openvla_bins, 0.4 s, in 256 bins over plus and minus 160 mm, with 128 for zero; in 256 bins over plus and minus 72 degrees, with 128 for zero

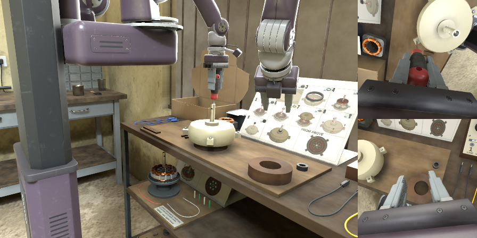R 266 -38 715, 30 60 74, 89 11 -45, 46. L 143 -129 1051, -2 97 24, -74 15 -66, 32. Base. Camera 352, 1 -97 -24

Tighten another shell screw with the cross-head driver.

128 128 128 128 128 128 125 126 128 128 126 215 150 61 128 128 128
